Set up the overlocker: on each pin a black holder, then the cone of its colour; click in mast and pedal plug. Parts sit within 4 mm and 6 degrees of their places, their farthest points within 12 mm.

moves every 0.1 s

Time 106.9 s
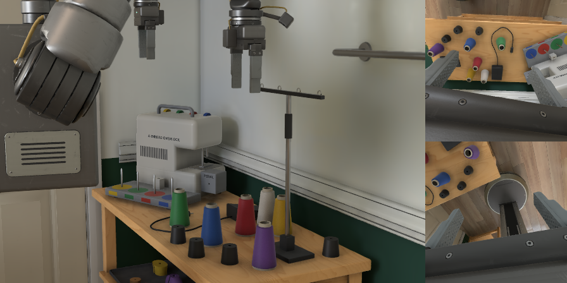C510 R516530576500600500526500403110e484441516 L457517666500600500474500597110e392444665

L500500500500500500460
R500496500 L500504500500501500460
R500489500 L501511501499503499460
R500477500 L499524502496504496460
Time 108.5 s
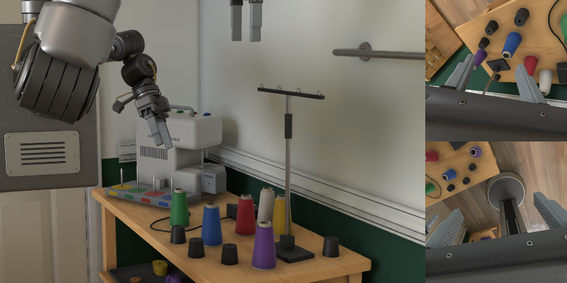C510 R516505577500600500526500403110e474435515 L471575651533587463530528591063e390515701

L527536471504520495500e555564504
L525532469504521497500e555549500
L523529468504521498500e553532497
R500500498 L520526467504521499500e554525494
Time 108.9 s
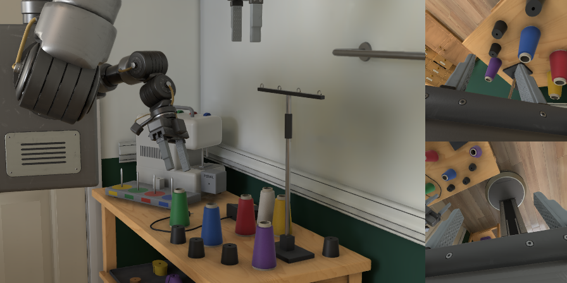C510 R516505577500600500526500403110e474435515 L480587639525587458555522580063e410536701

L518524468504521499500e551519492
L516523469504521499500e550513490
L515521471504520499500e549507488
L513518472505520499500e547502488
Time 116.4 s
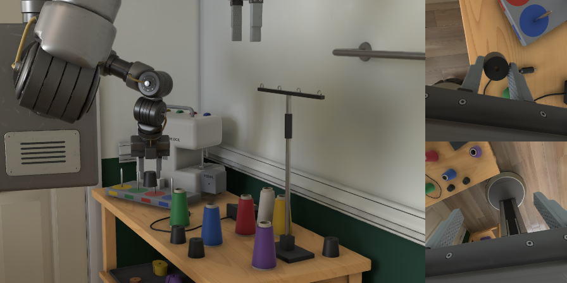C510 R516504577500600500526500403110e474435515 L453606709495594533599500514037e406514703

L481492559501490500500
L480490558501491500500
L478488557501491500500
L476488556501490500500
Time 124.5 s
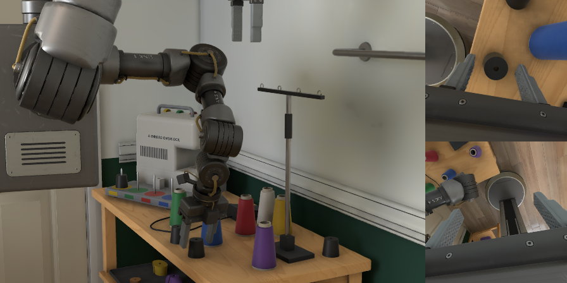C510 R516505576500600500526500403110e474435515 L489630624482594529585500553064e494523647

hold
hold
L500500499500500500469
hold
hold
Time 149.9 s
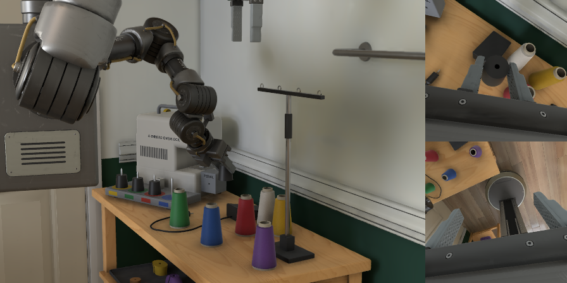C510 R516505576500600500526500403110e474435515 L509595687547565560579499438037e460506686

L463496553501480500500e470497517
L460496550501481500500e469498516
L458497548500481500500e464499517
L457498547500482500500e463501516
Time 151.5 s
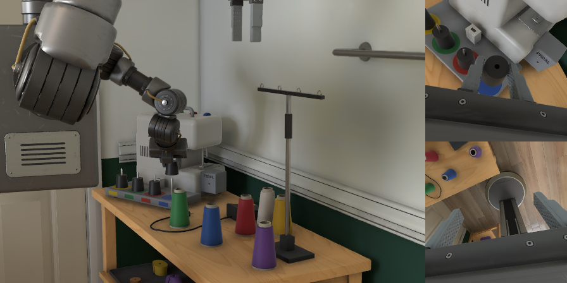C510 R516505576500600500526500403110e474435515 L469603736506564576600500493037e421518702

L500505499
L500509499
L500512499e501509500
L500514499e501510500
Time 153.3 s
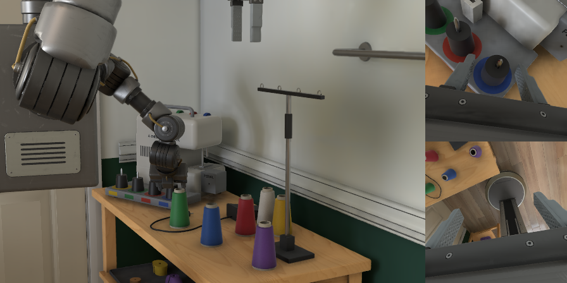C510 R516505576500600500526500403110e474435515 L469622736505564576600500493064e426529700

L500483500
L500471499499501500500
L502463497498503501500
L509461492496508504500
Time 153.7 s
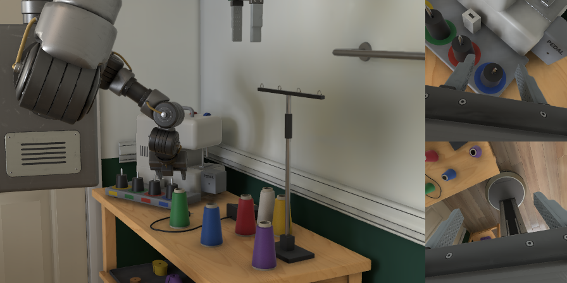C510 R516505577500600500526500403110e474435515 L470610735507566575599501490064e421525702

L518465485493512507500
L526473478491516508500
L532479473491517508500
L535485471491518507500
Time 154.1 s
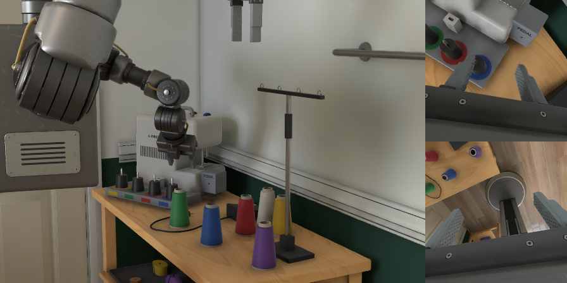C510 R516505576500600500526500403110e474435515 L479600727514575565595509469064e419519702

L537489469491519507500e516490498
L538491468492520506500e517489497
L538493467492520505500
L538496467493520504500
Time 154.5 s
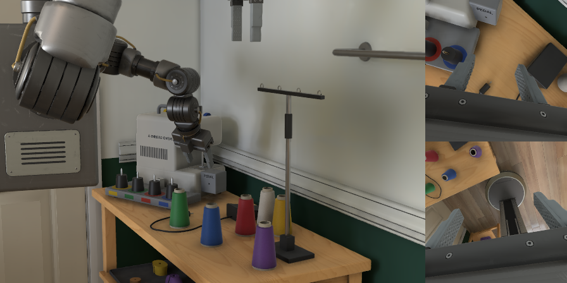C510 R516505576500600500526500403110e474435515 L494597714523582552583511445064e426515701

L538496468493520504500
L539496468494521503500
L539495467494521502500
L538495467494521501500
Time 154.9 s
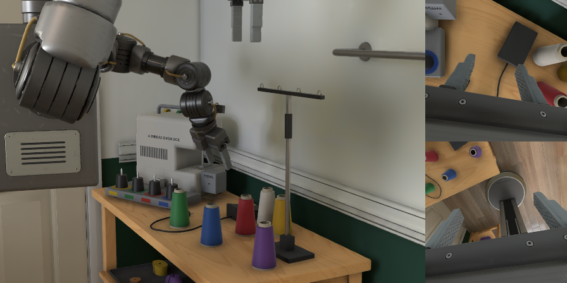C510 R516505577500600500526500403110e474435515 L508596702532587537564509424064e433514699

L537494467495521500500e517495495
L537494467496521499500e518496495
Re499500500 L538494467496522498500e517496494
L538495467496522498500
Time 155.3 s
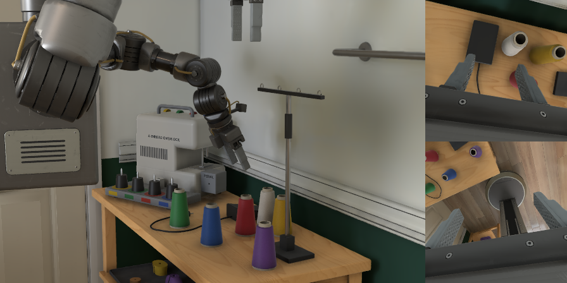C510 R516505576500600500526500403110e474435515 L522594689541589522540504408064e440512697

L538496468497522497500
L539497467498521496500
L538501467498521495500
L536505467499521494500
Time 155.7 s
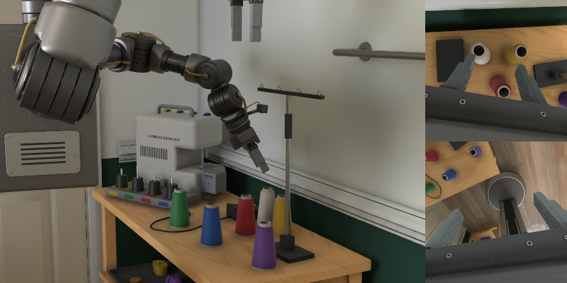C510 R516505576500600500526500403110e474435515 L537593676549587506513500401064e447514694

L534509469499521494500
L531515473499520493500
L525520479499517493500
L515522486500513494500
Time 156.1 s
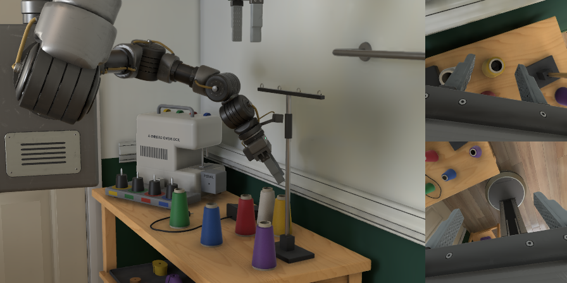C510 R516505576500600500526500403110e474435515 L548599666556582492488499401064e454519691

L507519493500508496500
L502512497500504498500
hold
hold
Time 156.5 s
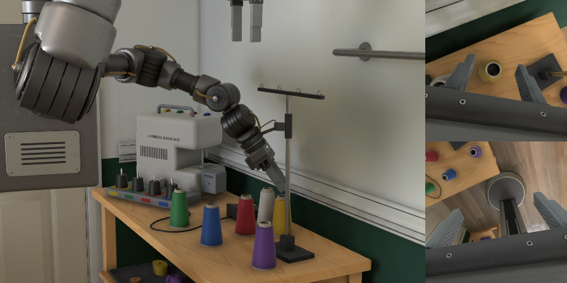C510 R516505576500600500526500403110e474435515 L549603665558581489482500402064e454523690

hold
L499507500
L500515500e503505498
L500524500
L500528500
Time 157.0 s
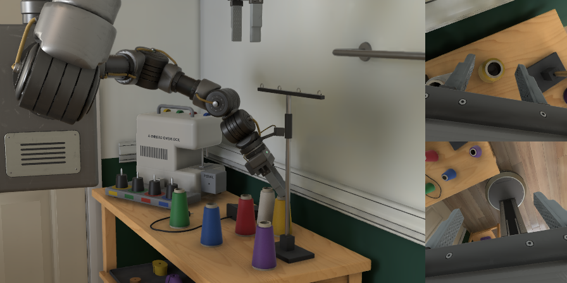C510 R516505576500600500526500403110e474435515 L549608665558581489482500402064e455525690

L500527500
L500522499
L500512500
L499505500
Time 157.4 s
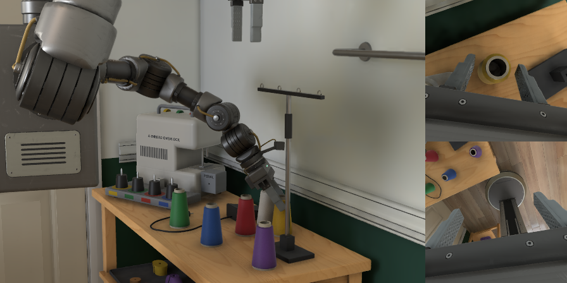C510 R516505576500600500526500403110e474435515 L549617665558581489482500402064e457530688

hold
L500500500500500500476
hold
hold
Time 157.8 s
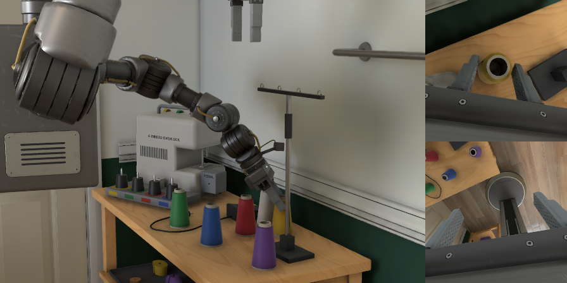C510 R516505576500600500526500403110e474435515 L549617665558581489482500402045e457530688

hold
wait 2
L500492500500500500495
L499482500500499500500
L496465502500496500500
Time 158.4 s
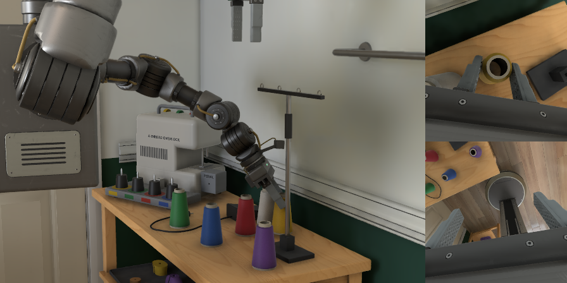C510 R516505577500600500526500403110e474435515 L549615665558581490482500402043e456529689

L491454504500494500500
L485445509500492500500
L478445514500490500500e475468513
L471448521500489500500
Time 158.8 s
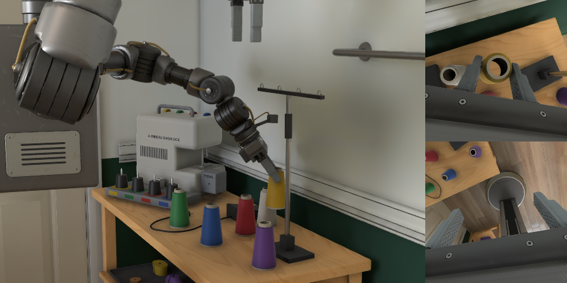C510 R516505576500600500526500403110e474435515 L544596668559581495492500400043e449518693

L464454526500490500500
L459461531500490500500
L456469535500490501500
L454477538500491501500
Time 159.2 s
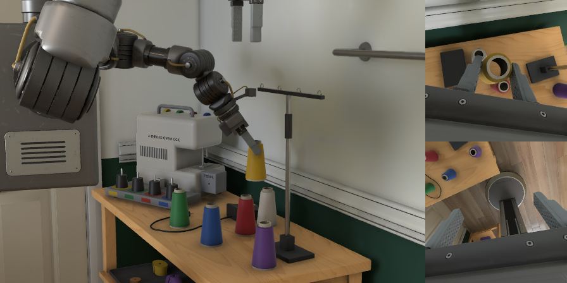C510 R516505576500600500526500403110e474435515 L530580680559581504506500400043e432511699

L452484540500491501500
L451491541500492500500
L451496542500492500500
L451499543500492500500
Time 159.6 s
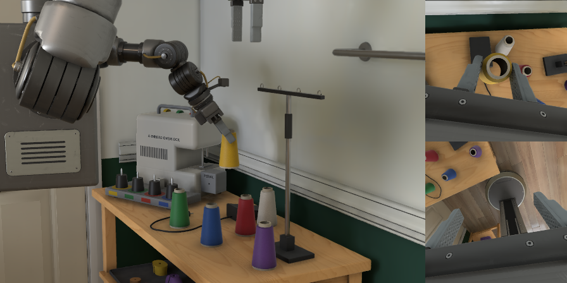C510 R516505576500600500526500403110e474435515 L511576696558581510517500401043e411513703

L452502542500492500500
L451504542500493500500
L451505542500493500500
L451505542500493500500
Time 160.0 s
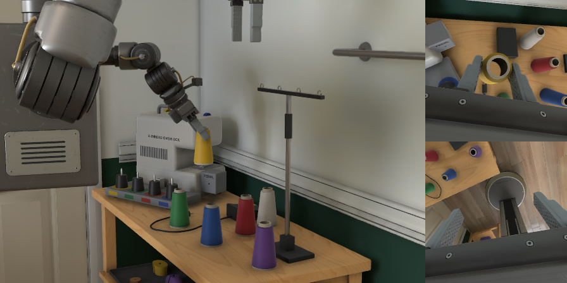C510 R516505576500600500526500403110e474435515 L493577712557581515526500404043e392518701

L451506542500492501500e460513489
L451505541500492501500e463515488
L451504541500492500500
L451503541500492500500
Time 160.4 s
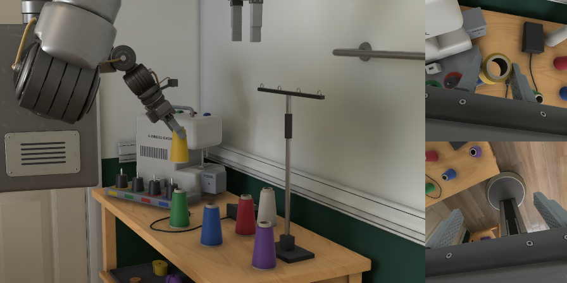C510 R516505577500600500526500403110e474435515 L474579729555581521536499407043e377523698

L450502540501492500500
L450500540501493500500
L449500541501492500500e479507490
L449501541500492501500e485508492
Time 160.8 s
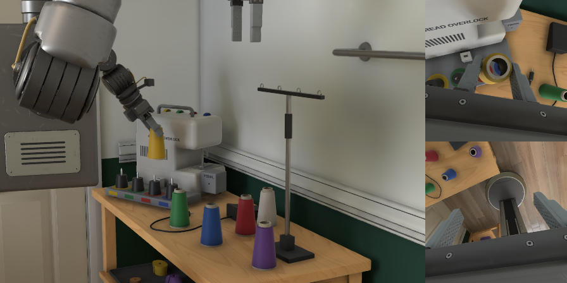C510 R516505576500600500526500403110e474435515 L455579744553581526545500411043e367526693

L450501540500492500500
L451503540500492500500
L451506540500492500500
L456513536501492501500
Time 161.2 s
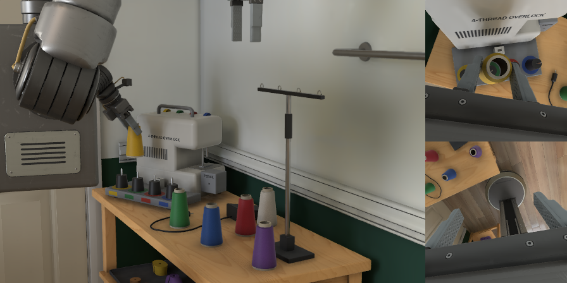C510 R516505577500600500526500403110e474435515 L436581760550581531554499416043e363526691

L462520531501492501500
L476523520501494500500e500506500
L488520510500496500500
L497512503
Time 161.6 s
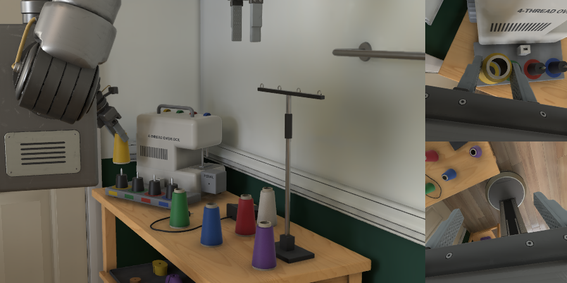C510 R516505577500600500526500403110e474435515 L426589769547581536561500421043e363528691

hold
hold
hold
hold
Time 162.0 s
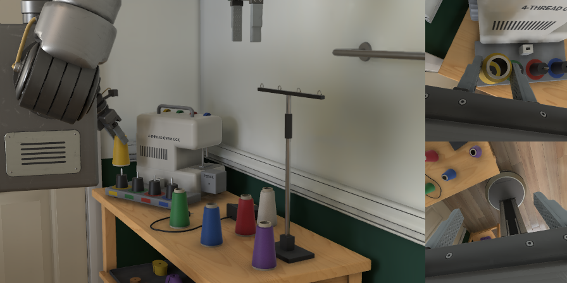C510 R516505576500600500526500403110e474435515 L426590770546581536561500421043e364528691

L500500499
L500501499
L500507499501500500500
L500515500502500500500
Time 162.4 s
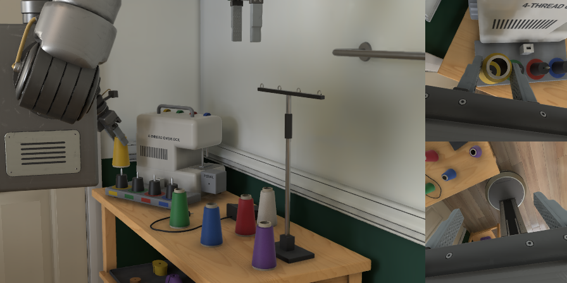C510 R516505576500600500526500403110e474435515 L426592770546581536561500421043e363528691

L500524500
L500530500501500501500
L500532500e504509500
L500531499501500500500e503510500
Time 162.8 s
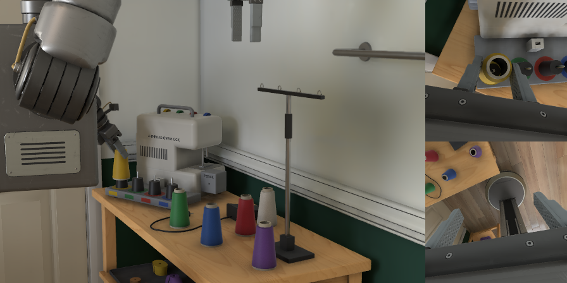C510 R516505577500600500526500403110e474435515 L426603770546581537561502421043e364530691

L500524499e503510501
L500516499500500500520
L499508499
hold
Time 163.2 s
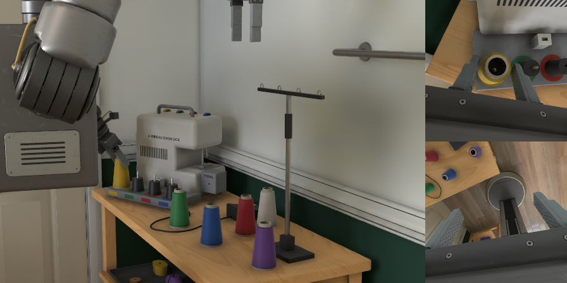C510 R516505576500600500526500403110e474435515 L426609770546581538561502421057e365533691

hold
hold
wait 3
L501493500
L501484500
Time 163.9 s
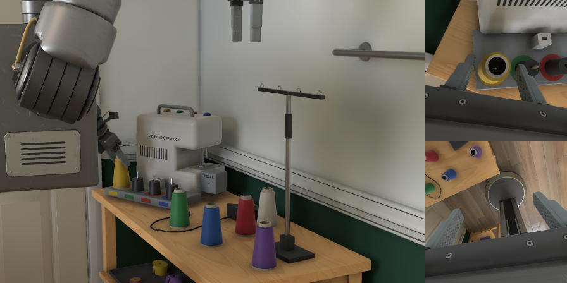C510 R516505577500600500526500403110e474435515 L426608770546581537561502421063e365533691

L501473499
L502466495500499500500
L510464484500498500500
L519469471499496501500e487501492
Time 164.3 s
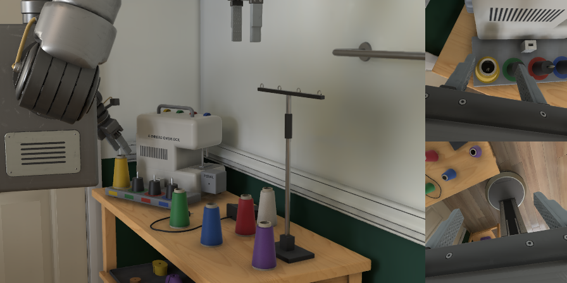C510 R516505577500600500526500403110e474435515 L428596766545581538563502422063e362530690

L527477459499496501500e488505492
L530485453499495501500e493505495
L532492450499495501500e496503497
L532497449499495501500e501499501
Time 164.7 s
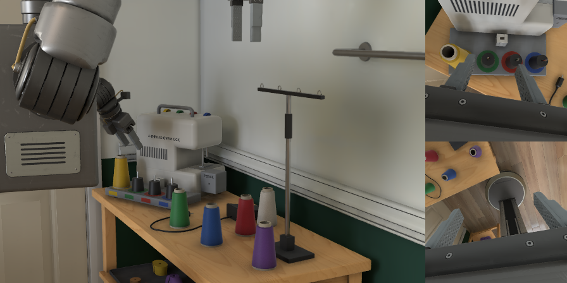C510 R516505576500600500526500403110e474435515 L439590748541582541568503427063e358531688

L532500448499495501500e507497505
L532501448499495501500e513495509
L533500449499495501500e521493514
L534500449499496500500
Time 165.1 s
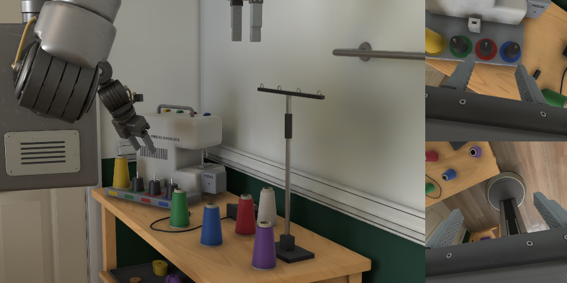C510 R516505576500600500526500403110e474435515 L451590728537582543573503431063e363530691

L534500449499497500500
L534500449499497500500
L535502448499498499500
L534505449499498499500
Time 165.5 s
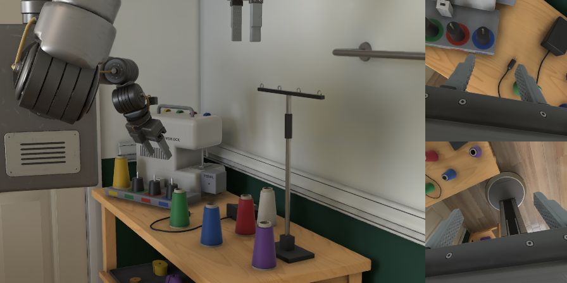C510 R516505576500600500526500403110e474435515 L464591709536582544575502434063e379523698

L533509450499499498500
L532513451500499498500
L529520455500499498500e583488506
L524525462501499498500
